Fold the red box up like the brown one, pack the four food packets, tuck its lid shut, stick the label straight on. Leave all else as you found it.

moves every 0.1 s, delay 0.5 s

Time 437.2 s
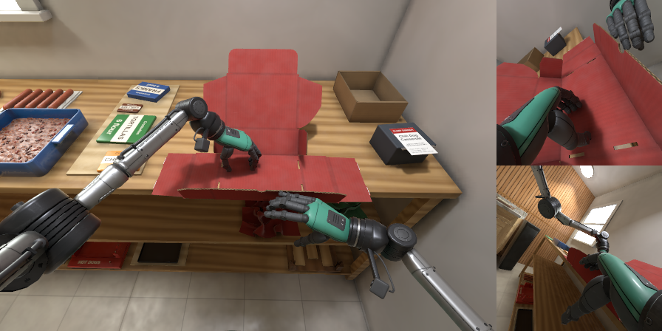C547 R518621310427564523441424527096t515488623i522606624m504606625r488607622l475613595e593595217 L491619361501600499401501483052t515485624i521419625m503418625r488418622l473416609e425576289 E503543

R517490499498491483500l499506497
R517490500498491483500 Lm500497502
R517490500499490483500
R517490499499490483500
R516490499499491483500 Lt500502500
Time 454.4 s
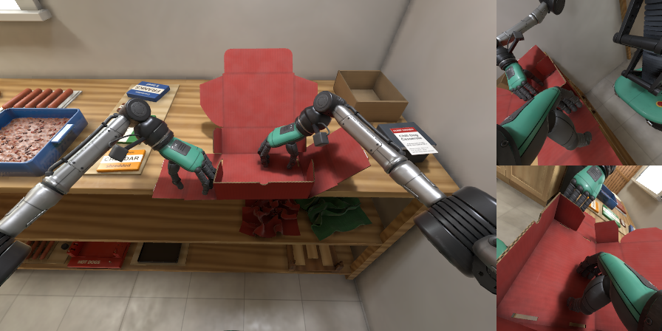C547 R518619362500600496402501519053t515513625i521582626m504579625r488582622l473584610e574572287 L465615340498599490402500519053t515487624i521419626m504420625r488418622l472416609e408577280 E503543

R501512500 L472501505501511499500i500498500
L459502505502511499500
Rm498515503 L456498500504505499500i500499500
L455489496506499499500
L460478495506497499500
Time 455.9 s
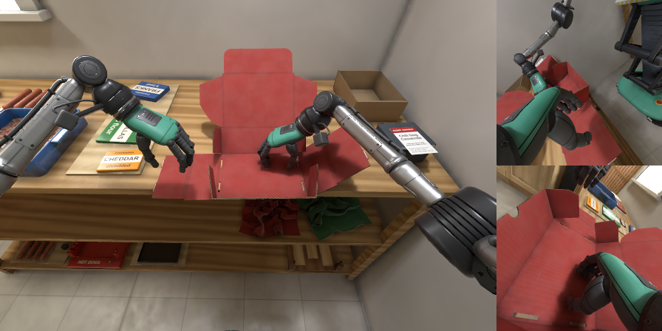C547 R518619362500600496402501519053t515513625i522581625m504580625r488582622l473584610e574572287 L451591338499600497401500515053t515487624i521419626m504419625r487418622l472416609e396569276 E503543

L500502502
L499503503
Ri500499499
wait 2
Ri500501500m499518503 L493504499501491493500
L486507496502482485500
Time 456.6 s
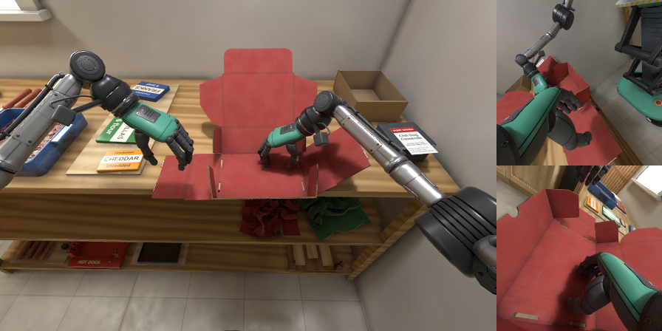C547 R518619362500600496402501519053t515513625i521581626m504580625r488582622l473584610e574572287 L451591338499600497401500515053t515487624i521419626m504419625r487418622l472416609e396569276 E503543

L480510492502477480500
L480513489502478480500
L484520483502482480500
L489529477503487480500
Rm498518503 L495537471503493482500
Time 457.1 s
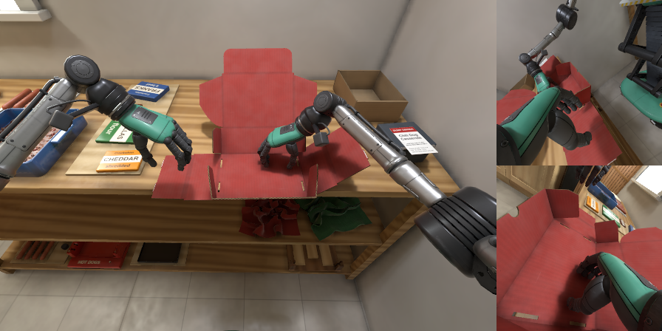C547 R518619362500600496402501519053t515513625i521581625m504581625r488582622l473584610e574572286 L449592337509600499400509504053t515487624i521419626m504419625r487418622l472416609e391571269 E503543

L499542467503499483500
L501546468504501482500
Rm498517503 L502548472505500479500
L502546480507496476500
L502542489508493474500
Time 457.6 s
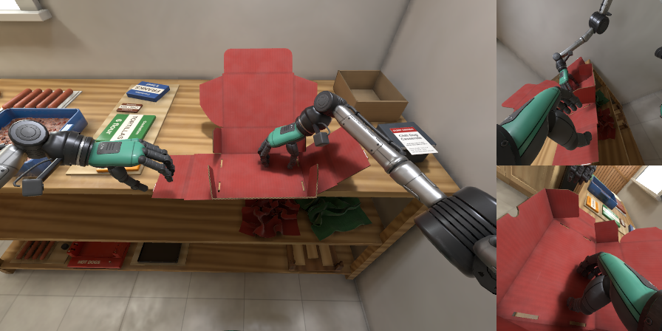C547 R518619362500600496402501519053t515513625i521581625m504581625r488582622l473584610e574572287 L444601329539592510411540479053t515487624i521419626m504419625r487418622l472416609e383574246 E503543

L502538496509491474500
L503536500509491474500
L504535505508491475500
L506533510507491477500
L508527518505493483500
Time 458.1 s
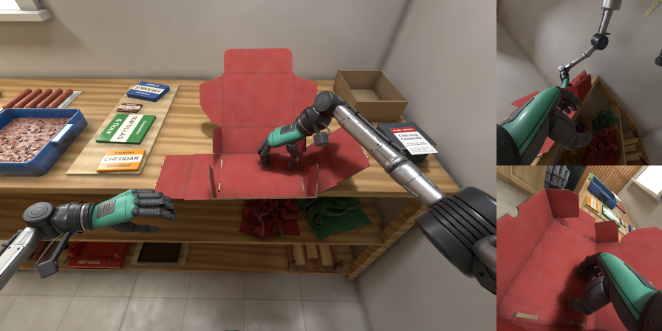C547 R518619362500600496402501519053t515513625i521581625m504581625r488582622l473584610e574572287 L445623315571567523435574483053t515487624i521419626m504419625r487418622l472416609e399592224 E503543

L510520526504495489500
L511513532502498495500
L509506531
L499489521497500504500
L489472510495500509500e481498472
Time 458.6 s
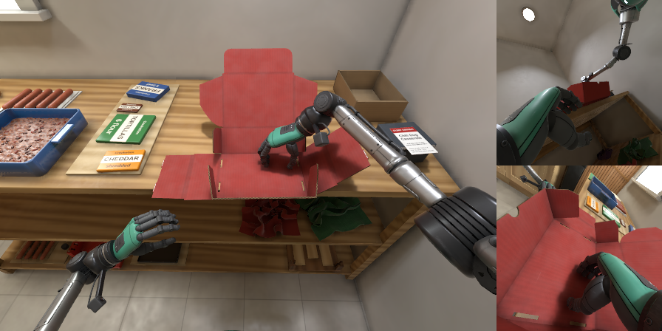C547 R518619362500600496402501519053t515513625i521581625m504581625r488582622l473584610e574572287 L448638318586529542474596488053t515487624i521419626m504419625r487418622l472416609e418603234 E503543

L485463507494503513500e471494468
L487463512493506514500e469489487
L492465521493509514500e471486507
Rm499516503 L497465527494511514500
L502465529495512515500
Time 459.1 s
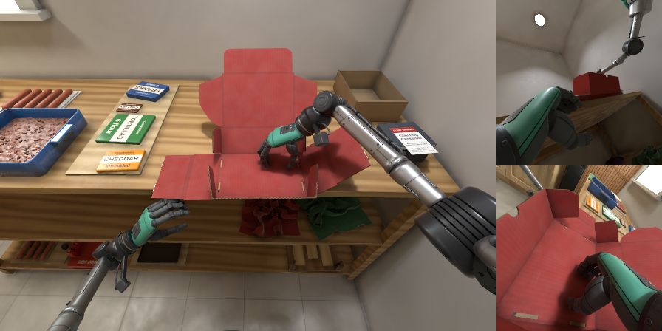C547 R518619362500600496402501519053t515513625i521581625m504581625r488582622l473584610e574572286 L449636329585529543474596487053t515487624i521420626m504419625r487419622l472416609e419602242 E503543

L506465529495511515500
Rm501513503 L509466528495511515500m499499500
Rm501512503 L512467528496511515500
Rm502511503 L515467526497511516500
Rm502510503 L519467523498510516500m500498500
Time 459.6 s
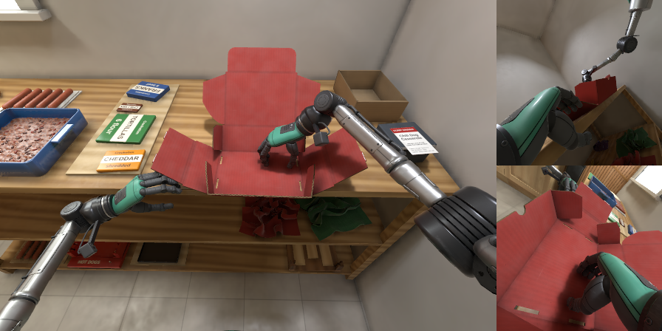C547 R518619363500600497402501519055t515513625i521581625m502584625r488582622l473584610e574572286 L447618338580554526448584484053t515487624i521420626m505420625r487419622l472416609e406595246 E503543

Rm503510503 L525468518499509515500
Rm503510503 L531470513499507514500m500497500
Rm503509503 L537475508499504512500e505486521
L542481505499501509500
Rm502508503 L545491503500500505500
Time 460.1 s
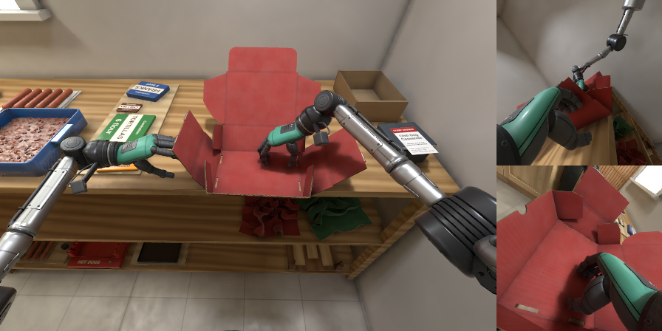C547 R518618363500600497402501520055t515513625i521581625m503584626r488582622l473584610e574572286 L453602349566575508425566491052t515487624i521420626m504420625r487419622l472416609e402584265 E503543

L542500503500500502500
Rm502507503 L513508501500500499500i500498500m500500501
Rm503507502 L478511500500500497500i500496500m500501500
L454515498500500496500
Rm502506502 L450515497500499495500i500498500
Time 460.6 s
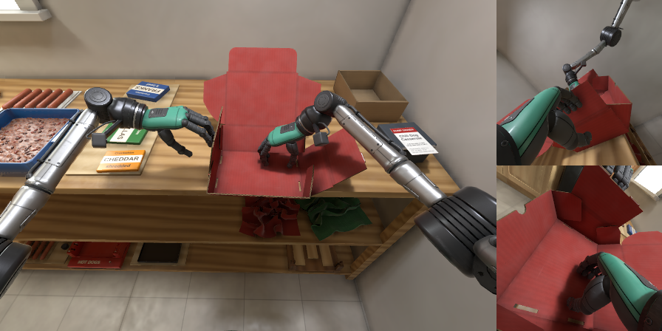C547 R518619363500600497402501520054t515513625i521581625m504583626r488582622l473584610e574572286 L471592353551586503414551495053t515487624i521421625m504418625r487419622l472416609e406579276 E503543

Rm502505502 L455523495500497492500
L461530493501494487500i500501500
L467530482502493485500i500501500m500501500
Rm502505502 L471523471502491485500e487516455
Rm502504503 L473516462502490486500
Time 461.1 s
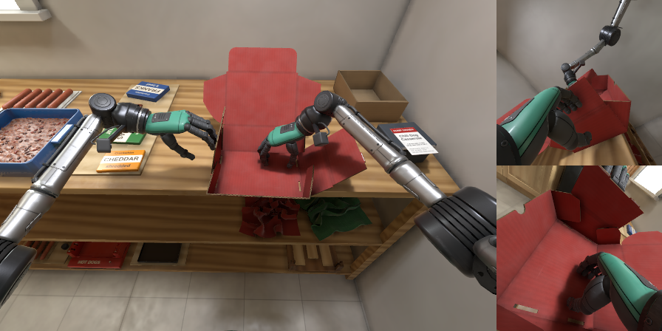C547 R518619363500600497402501520054t515513625i521581625m504583626r488582622l473584610e574572286 L462597352555584503416555495054t515487624i521418625m504419625r487419622l472416609e404581272 E503543

L475513460502490486500
L484508472501494491500
Rm502504502 L494504489500498496500
Rm502503502 L500500500m500499500
L501501502
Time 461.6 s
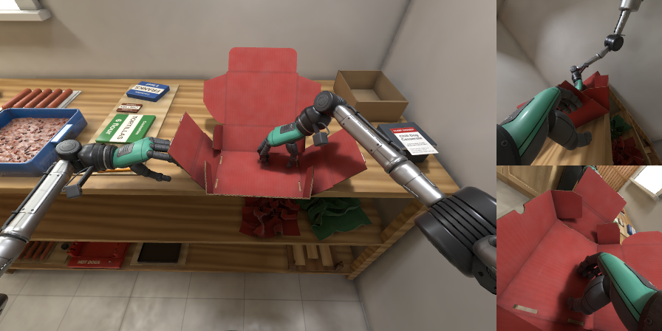C547 R518619363500600497402501520054t515513625i521581625m504583625r488582622l473584610e574572286 L447607344570570513431571489053t515487624i521419625m504420625r487419622l472416609e401587259 E503543

hold
Rm501502502
hold
L501500500
Rm500501502
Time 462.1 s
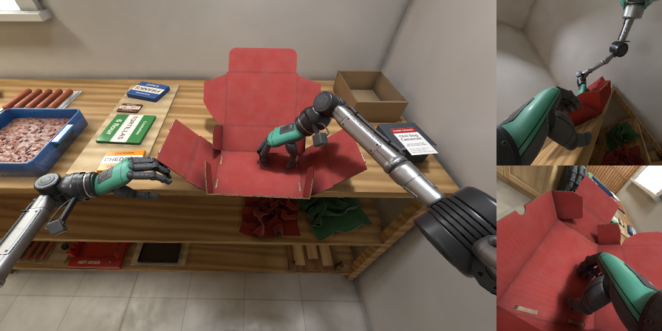C547 R518619363500600497402501519054t515513625i521581625m505583625r488582622l473584610e574572286 L442610334576562519440579485053t515487624i521419625m504419625r487419622l472416609e398590244 E503543

hold
hold
L492483491t500505500i500495500m500495500r500495500l500495500
L486465482t500511500i500490500m500490500r500489500l500491499
Rm500501503 L490450485499498501500t500516500i500485500m500485500r500485500l500488497e479485478
Rm500501503 L502449497496495502500t500515501i500486501m500483500r500483500l500488495e481485487
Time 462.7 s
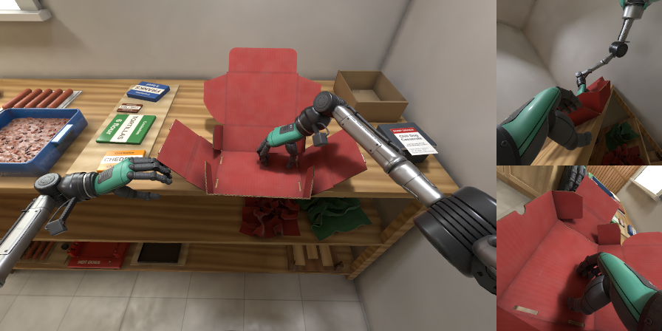C547 R518619363500600497402501519054t515513625i521581625m504582625r488582622l473584610e574572286 L442610334576562519440579485053t515487624i521419625m504419625r487419622l472416609e398590244 E503543

Rm500500503 L515459512491488505500t500516499i500485499m500484500r500485500l500489495e483484493
L523474522487482507500e484483496
L526488527484477508500l500495497e482478500
L527496528484475509500
L526501527485476509500
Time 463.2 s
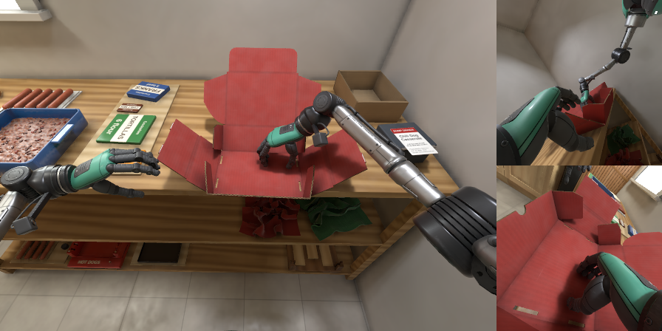C547 R518619363500600497402501519054t515513625i521581625m504582625r488582622l473584610e574572287 L439595329575563520439578483078t515500624i521407626m504407625r487406622l472406608e393587237 E503543

Rm501500502 L524502526486478508500
L522502524487480507500l499498499
L521502523488481507500
L520502523488481507500
L523503527486478508500
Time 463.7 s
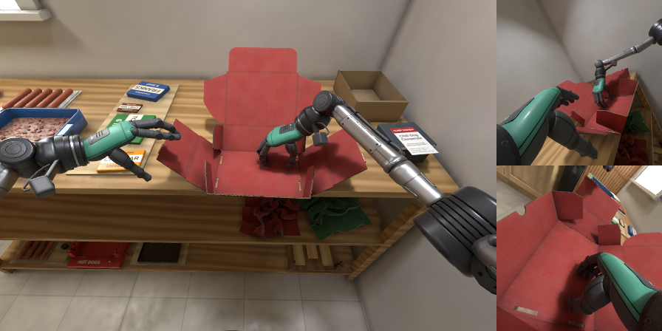C547 R518619363500600497402501519053t515513625i521581625m504582626r488582622l473584610e574572287 L451586341556579525443559442096t515512623i521395625m504394625r487394622l473398603e381572239 E503543

L525503531485476510500
L527503533484474511500
L528503533483474511500
L528503533483474511500
Rm500500502 L528503532483474511500
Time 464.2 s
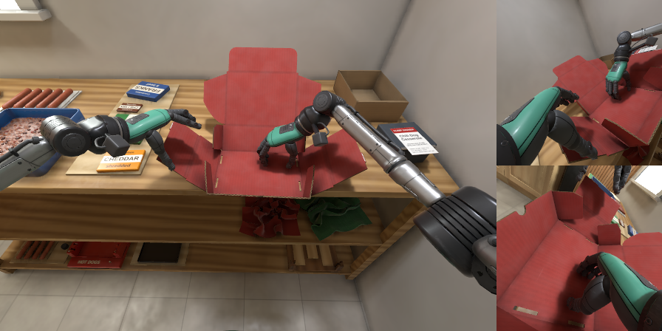C547 R518619363500600497402501519053t515513625i521581625m504581626r488582622l473584610e574572286 L460587350540589522459539417096t515513623i521395625m504394625r487394622l472396602e380564251 E503543

Rm500500501 L528504532483475511500
L528504531483476511500
L520503522488483508500
Rm501499502 L510501510495492505500
L501502502499498502500
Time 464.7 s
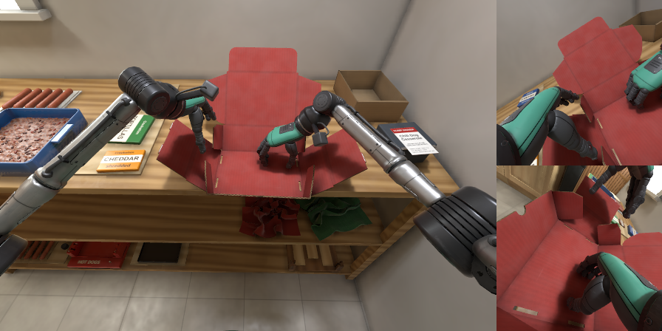C547 R518619363500600497402501519053t515513625i521581625m504581626r488582622l473584610e574572286 L473589367516599505501505400096t515513623i521395625m504394625r487394622l472396602e410574283 E503543

hold
L500501501
Li500498499
Lt500505498i500492496m500497498r500498499
Lt499513494i500487493m500489494r500492496l500497498
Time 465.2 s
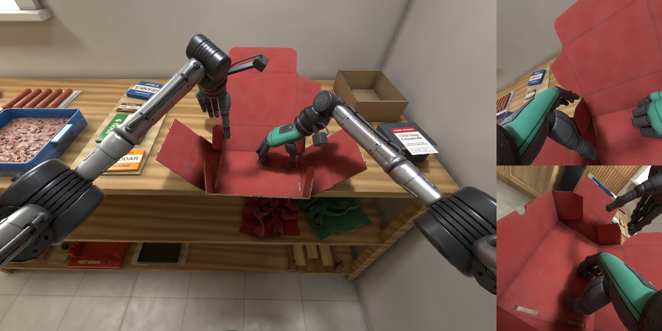C547 R518619363500600497402500519054t515513625i521581625m504582625r488582622l473584610e574572286 L480590374506599491525490404096t515513623i521395625m504394625r487394622l472396602e428567295 E503543

Lt499519489i500475485m500485491r500484490l499491494
Rm500498503 Lt501519486i500477484m500480486r501483488l498483486
Lt500512489i500485489r500484487l498482483
Lt500506493i500494493m500491492
Li500498496r500494495
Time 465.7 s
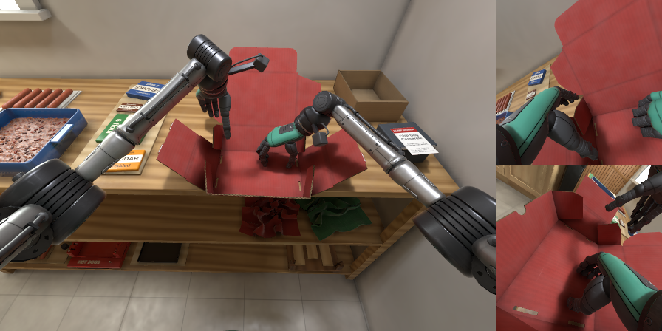C547 R518619363500600497402501519053t515513625i521581625m504582625r488582622l473584610e574572286 L480590374506599491525490404096t515517621i521392623m504390623r487391621l472395602e429567295 E503543

Li500500498l499498497
L500504501i500500499
L499512502
Rm500499502 L499520502
L499523502l500500501
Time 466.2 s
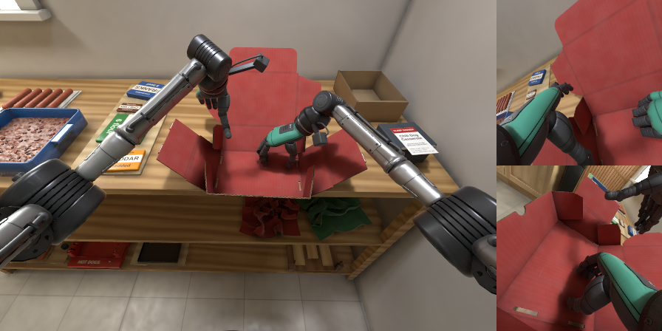C547 R518619363500600497402500519053t515513625i521581625m504581626r488582622l473584610e574572286 L480590375506599491525490404096t515536607i521370608m504370609r487370605l470376584e429567295 E503543

L499522499499500500500
L499518493
Rm501499501 L500513487
L501504483
L502499482
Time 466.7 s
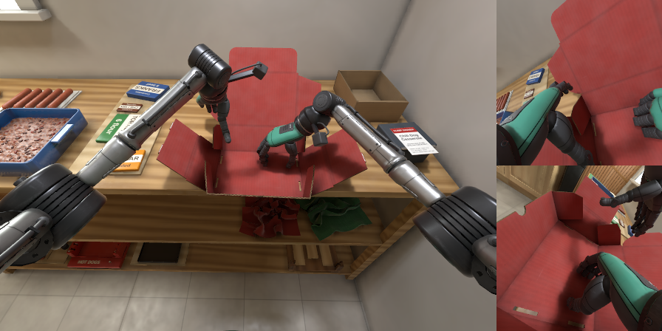C547 R518619363500600497402500519053t515513625i521581625m504581626r488582622l473584610e574572286 L480596375506599491525490404096t515536606i521370607m504370608r488369605l469375583e428570294 E503543

L504496481
L505498481
L505500481
L505503481
L506504481e494504494
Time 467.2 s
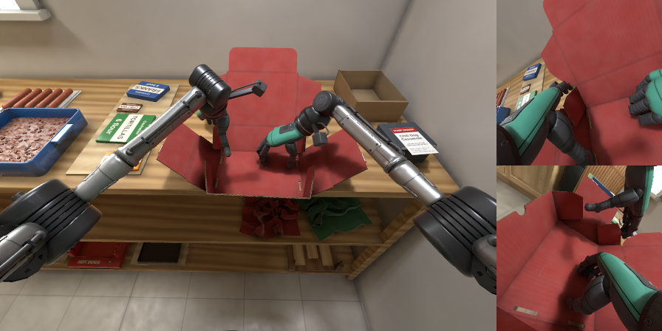C547 R518619363500600497402501519053t515513625i521581625m504581625r488582622l473584610e574572286 L480601368506599491525490404096t515536606i521370607m504370608r488369605l469375584e425574290 E503543

R503504497 L505505484
R501485497499500499500 L503503491
R499465495500500500500
R500449493501500501500e516488502
R503447487501499500500m499501499e518486501
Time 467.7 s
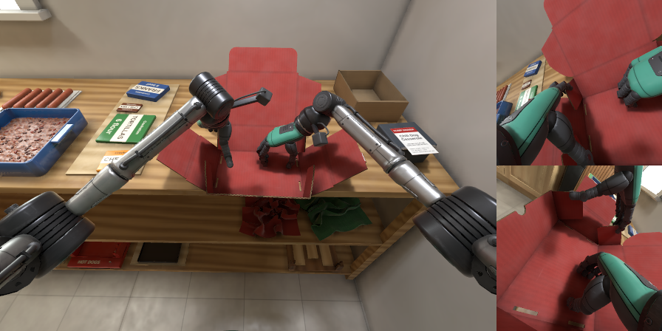C547 R518619363500600497402501519053t515513625i521581625m504581625r488582622l473584610e574572286 L482601359506599491525490404096t515536606i521370607m504370608r488369605l469375584e423577287 E503543

R508450481501496499500e521488498
R514457477503490498500
R521472473506483497500 L500500500
R525484471508476496500
R527492470509473495500
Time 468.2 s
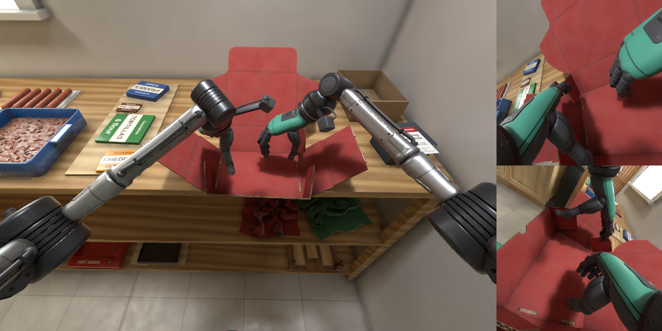C547 R518602359500600498402501519053t515513625i521581625m504580626r488582622l473584610e580568286 L483602355506599490525489404096t515536606i521370607m504370608r488369605l469375584e422578286 E503543

R527495471510472495500
R526497471510473495500
R526498471510473495500
R527497472510472494500
R524498476508476495500
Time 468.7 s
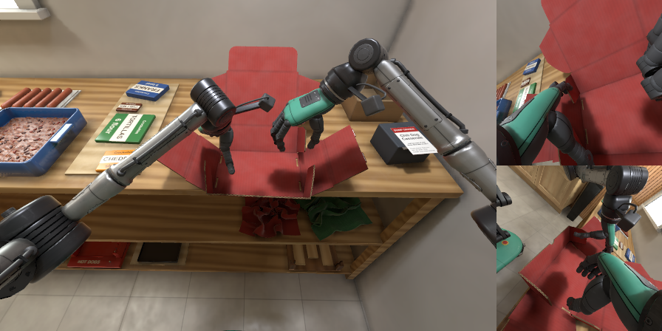C547 R528588346505599511401506489053t515513625i521581625m504581626r488582622l473584610e591565281 L483601355506599490525489404096t515536606i521370607m504370608r488369605l469375584e421578286 E503543

R514499486504486497500
hold
hold
hold
hold
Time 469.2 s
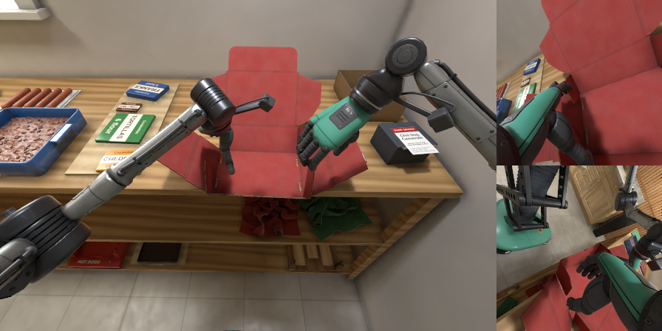C547 R541586334504595531416520449053t515513625i521581625m504581626r488582622l473584610e603564272 L483601355506599490525489404096t515536606i521370607m504370608r488369605l469375584e421578286 E503543

hold
R500499499
R500499498 L499499499
hold
hold
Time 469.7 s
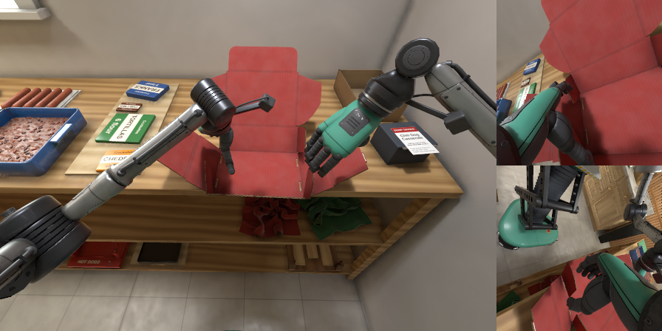C547 R542586332504595532419521446053t515513625i521581625m504581626r488582622l473584610e604563271 L483602355506599490525489404096t515536606i521370607m504370608r488369605l469375584e422578286 E503543

L500500499
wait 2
R494501506498507501500 L500495499
R484503517494517503500 L500488499
R475504526490525504500 L500483499
R472505529489528504500 L500482499
R472506529490529505500 L501482503500499500500
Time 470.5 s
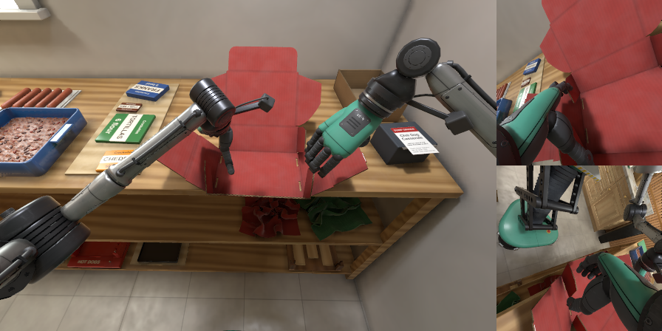C547 R542586332504595532419521446053t515513625i521581625m504581626r488582622l473584610e604563271 L482601355506599490525489404096t515536606i521370607m504370608r488369605l469375584e421578285 E503543

R474506528490529505500 L502482508500496500500
R474508528490529504500 L502486515500494500500
R474513528490529504500 L503490521500492500500
R478525525492525504500 L503494526500490501500
R484539518494518503500 L504495527500489501500
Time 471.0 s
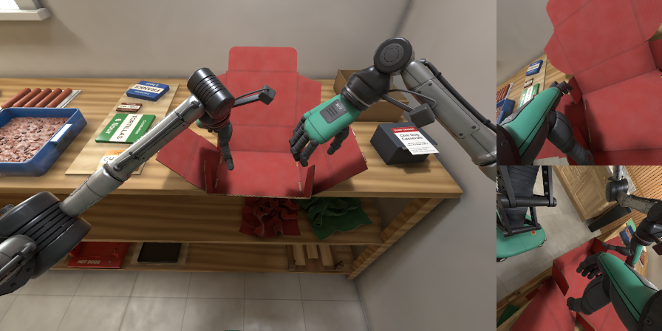C547 R534588340507598518405512470053t515513625i521581625m504581626r488582622l473584610e596565277 L482596354506599490525489404096t515536606i521370607m504370608r488369605l469375584e422576287 E503543

R491550510497510502500e491514496 L504498524501491500500
R497553503499505501500 L503502520501493500500
R500544500 L501507516
R500531499 L501511512501498500500
R500519500 L501513508
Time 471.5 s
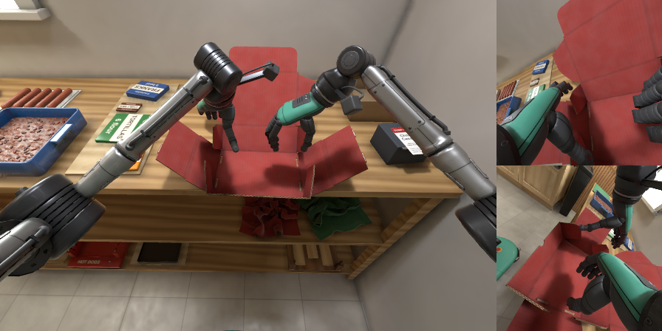C547 R521596354503600496402504519053t515513625i521581625m504581626r488582622l473584610e583568284 L484589364507599491537489408096t515536606i521370607m504370608r488369605l469375584e431570294 E503543

R500516500 L500514506
R500512499 L500510505
R501510499500500499500m500501501 L500505503500500500500
Ri500500501m500502502
Rm500503502
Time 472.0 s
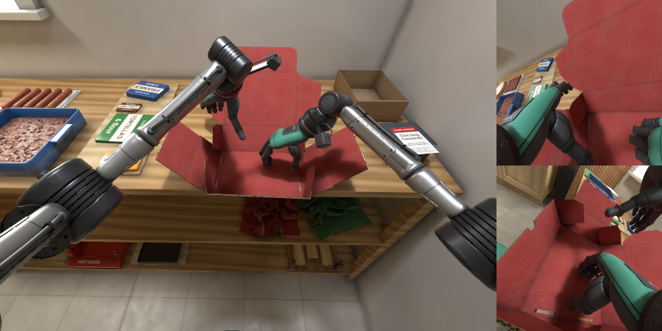C547 R519617356501600494403503525053t515513625i521581625m504581626r488582622l473584610e581574282 L485592373508599492545489411096t515536606i521370607m504370608r488369605l469375584e436568295 E503543

hold
Rm500504502
Rm500505502
Ri500501500 L500501502
Rm500506502 L500501503
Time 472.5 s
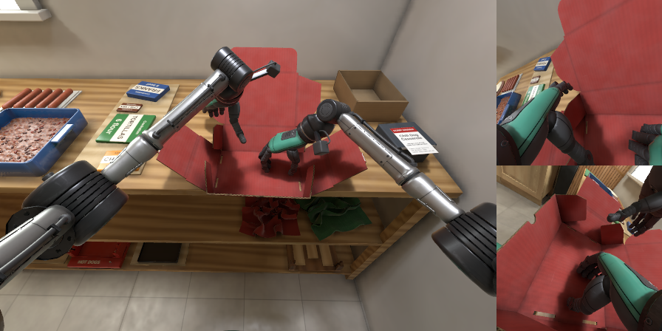C547 R518619356500600496403501525052t515513625i521580625m504579624r488582622l473584610e580575282 L485596375508599492545490411096t515536606i521370607m504370608r488369605l469375584e437569296 E503543

R502509499
hold
Rm500507503
hold
L500501501
Rm500508503 L501504499
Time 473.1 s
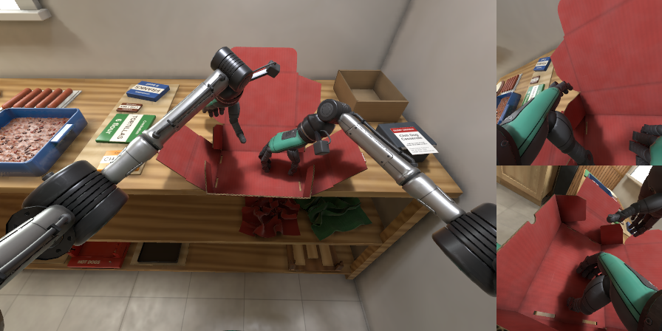C547 R518619356500600496403501525052t515513625i521581625m504579624r488582622l473584610e581575281 L485596375508599492545490411096t515536606i521370607m504370608r488369605l469375584e437569296 E503543

L502507497
L502509496
Rm500509503 L502508496
L501506493e494503497
L500504488
Rm500510503 L499501485
Rm499510503 L499500483
L500499484
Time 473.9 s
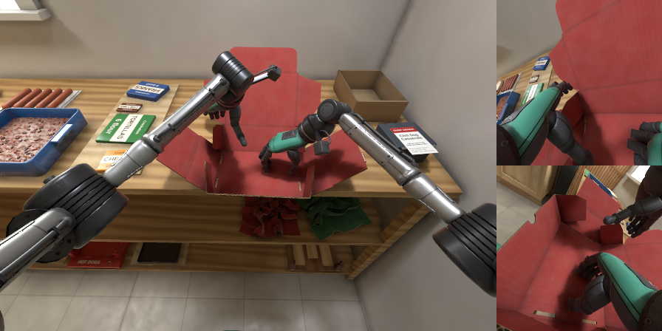C547 R519619356500600496403501525052t515513625i521581625m504579625r488582622l473584610e581575281 L485598373508599492545490411096t515536606i521370607m504370608r488369605l469375584e436570295 E503543

L501500483
Rm499511503 L502501484
L502503484499501500500
L503504484499502500500
L502506484499503500500
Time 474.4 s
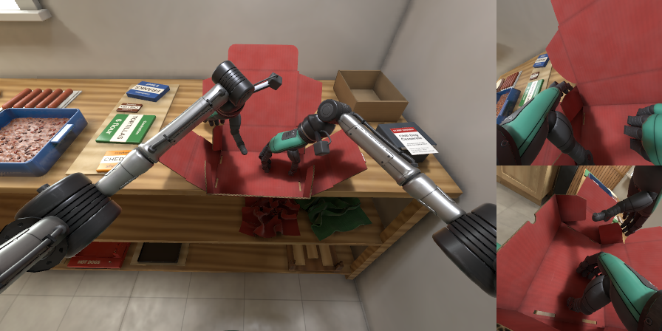C547 R519619356500600496403501526053t515513625i521581625m504580625r488582622l473584610e581575281 L485599366508599493545490411096t515536606i521370607m504369608r488369605l469375584e432574292 E503543

Rm499512503 L501508485499504500500m500502501
L499510486499504500500
Ri500499500 L499513487499504499500
Rm500512504 L498514489499504499500
L498511494m501502502
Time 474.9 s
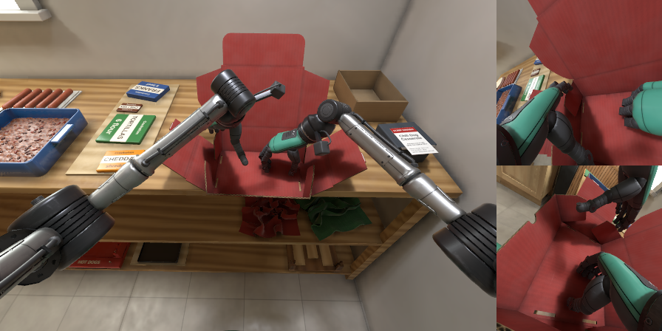C547 R519619356500600496403501525053t515513625i521581625m504580625r488582622l473584610e581575281 L487600357507599493544490411096t515536606i521370607m504368607r488369605l469375584e429577289 E503543

hold
Rm500512503 Lm501505504
Lm501506505
hold
L499506502498501496500m501507506
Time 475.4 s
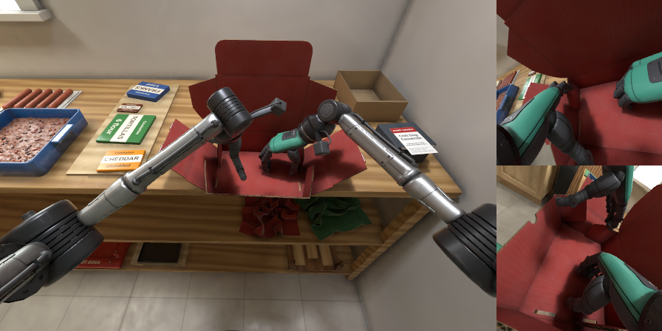C547 R519619357500600496403501526053t515513625i521581625m504581625r488582622l473584610e581575282 L486603351507600494538492408096t515536606i521370607m504367606r488369605l469375584e425581285 E503543

L497506502500501490500e487504491
Rm500513502 L497507502501501486500m501508505
L497507502501501484500
L498508501502501483500m500507505
L498508501502500483500m500507505
L498509501501500484500
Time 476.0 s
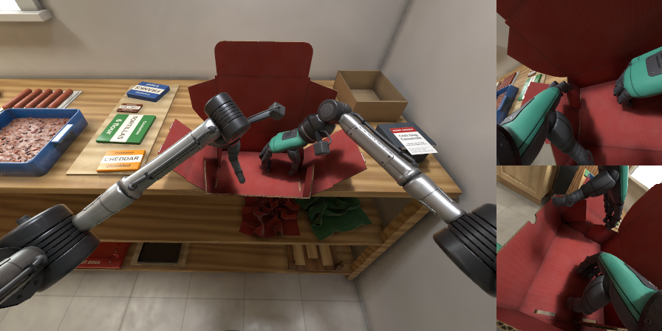C547 R519619357500600497403501526053t515513625i521581625m504581626r488582622l473584610e581575282 L486603351511599497537493407096t515536606i521370607m504368607r488369605l469375584e422581284 E503543

L498509501501501484500
R499497498498499499500 L498509501500501487500m497507505
R497476494499500500500
R497457489500500500500 Lm495505504
R499446484501500500500m500492499 Lm499497498
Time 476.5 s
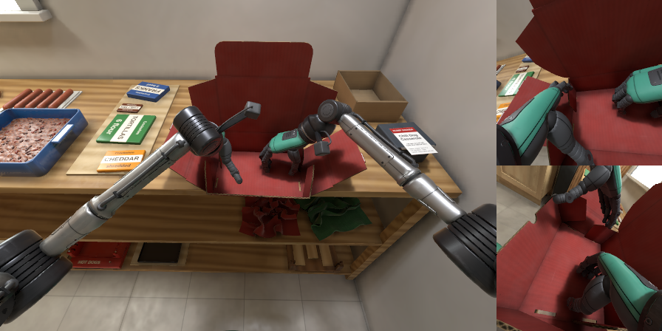C547 R519619357500600496403501526053t515513625i521581625m504581625r488582622l473584610e581575282 L486603351535593507535494406096t515536606i521370607m506369607r488369605l469375584e414586275 E503543

R505449478501497499500m500489498 Li498502501m500495496
R510454475502492499500m500490498 Li498503502m501495496
R517465475505485497500m500495499 Li498504502
R522479477507478496500
R525491480509473495500 Li498504503
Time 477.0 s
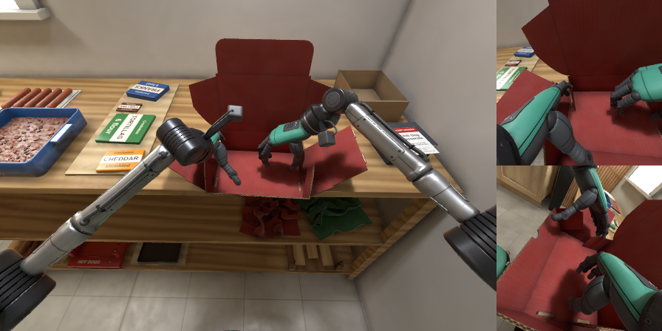C547 R518605352500600497403500526058t515513625i521581625m504592628r488582622l473584610e585572280 L486604350545589509533492406096t515536606i522368606m503375612r488369605l469375584e411587269 E503543

R526496482509472495500 Li498504503
R526498483510472494500 Li498505503
R526499484510471494500
R527500485510471494500 Li497505504
R527501484509472495500 Li497505504
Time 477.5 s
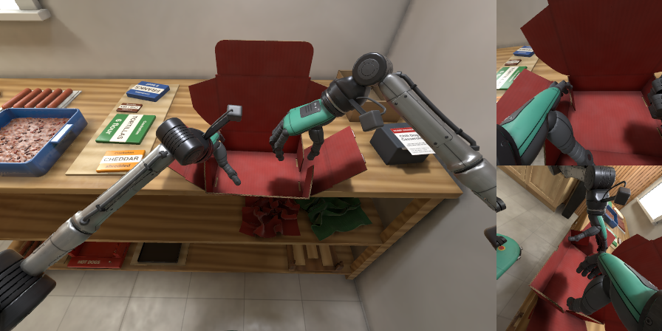C547 R527590340504600508400504498053t515513625i521581625m504581626r488582622l473584610e595568277 L486604350545589508533492406096t515536606i522369605m504370608r488369605l469375584e411587269 E503543

R520501488507479496500
R510501494 Li497506504
R502500500500497499500
hold
hold
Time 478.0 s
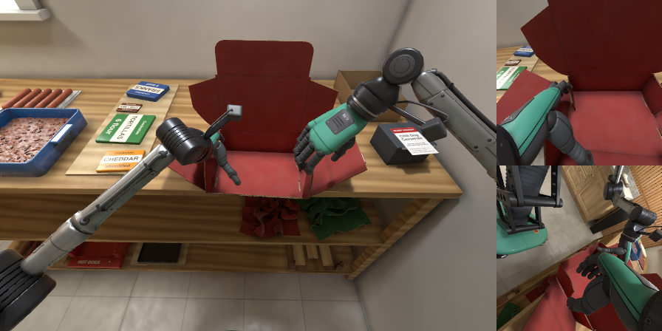C547 R540589333504596529413518454053t515513625i521581625m504581626r488582622l473584610e603565271 L486604350545589508533492406096t515536606i521369606m504370608r488369605l469375584e411587269 E503543

Li498507504
R500500500
R499506501500501500500 L499504501496501499500
R498515502500502499500 L498505502494503498500
R498520504 L498506502494503498500
